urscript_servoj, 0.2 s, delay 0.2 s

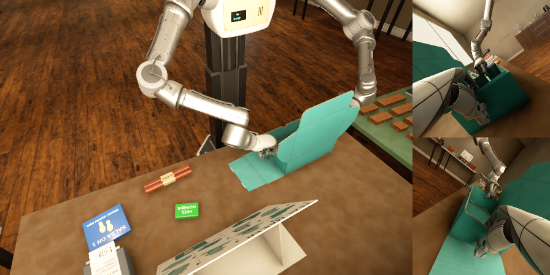R joints 43 48 -73 96 104 -27 -57, 541 -110 834, 3 25 -97, 12 96 26, 0, tips 18 42 122, 20 57 124, 7 49 67, -11 47 60. L joints 31 49 -54 87 133 -41 -92, 540 146 856, 9 -51 -86, -10 85 -52, 7, tips 17 -36 121, 19 -66 123, 7 -51 68, -11 -47 60. Torso joints 868. Base. Camera 1080 -537 1595, -68 21 -70, 37 93 -8
servoj([0.7526, 0.8414, -1.2795, 1.6670, 1.8148, -0.4766, -1.0025]) # right
rq_move(255) # right
set_thumb([0.018, 0.042, 0.122]) # right
set_index([0.020, 0.057, 0.124]) # right
set_middle([0.007, 0.049, 0.067]) # right
set_ring([-0.011, 0.047, 0.060]) # right
servoj([0.5480, 0.8622, -0.9458, 1.5227, 2.3193, -0.7119, -1.6059]) # left
rq_move(239) # left
set_thumb([0.017, -0.036, 0.121]) # left
set_index([0.019, -0.066, 0.123]) # left
set_middle([0.007, -0.051, 0.068]) # left
set_ring([-0.011, -0.047, 0.060]) # left
set_torso([0.868])
set_base([0.000, 0.000, 0.0000])

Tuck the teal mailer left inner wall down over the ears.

servoj([0.7520, 0.8388, -1.2752, 1.6615, 1.8226, -0.4838, -1.0095]) # right
set_thumb([0.019, 0.050, 0.119]) # right
set_index([0.022, 0.048, 0.119]) # right
set_middle([0.007, 0.048, 0.068]) # right
set_ring([-0.011, 0.046, 0.060]) # right
servoj([0.6251, 0.8736, -1.0828, 1.5607, 2.2107, -0.6135, -1.4580]) # left
rq_move(255) # left
set_thumb([0.017, -0.044, 0.119]) # left
set_index([0.020, -0.059, 0.119]) # left
set_middle([0.007, -0.048, 0.069]) # left
set_torso([0.867])
set_base([0.000, 0.000, -0.0003])
